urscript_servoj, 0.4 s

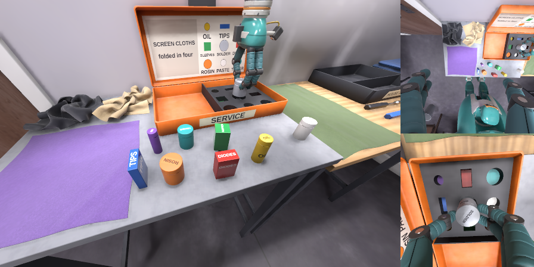R joints 92 54 -93 74 -79 71 36, 554 -250 74, 1 0 -100, -100 -2 -1, 34, tips 0 -27 146, 12 25 147, -12 25 146. L joints 125 49 -75 61 -66 115 -44, 483 147 470, 0 0 -100, 0 -100 0, 126, tips 0 75 145, 12 -74 147, -12 -74 147. Torso joints 485. Base. Head -15 42. Camera 189 -22 228, 72 -19 -67, -26 -97 0
servoj([1.5974, 0.9433, -1.6305, 1.2973, -1.3805, 1.2437, 0.6259]) # right
rq_move(186) # right
set_thumb([0.000, -0.027, 0.146]) # right
set_index([0.012, 0.025, 0.147]) # right
set_middle([-0.012, 0.025, 0.146]) # right
servoj([2.1891, 0.8485, -1.3143, 1.0664, -1.1445, 2.0123, -0.7681]) # left
rq_move(0) # left
set_thumb([0.000, 0.075, 0.145]) # left
set_index([0.012, -0.074, 0.147]) # left
set_middle([-0.012, -0.074, 0.147]) # left
set_torso([0.485])
set_base([0.000, 0.000, 0.0000])
set_head([-0.2619, 0.7338])

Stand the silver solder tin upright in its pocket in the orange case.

servoj([1.5895, 0.9423, -1.6319, 1.2956, -1.3841, 1.2362, 0.6241]) # right
rq_move(216) # right
set_thumb([0.000, -0.017, 0.143]) # right
set_index([0.012, 0.018, 0.145]) # right
set_middle([-0.012, 0.018, 0.145]) # right
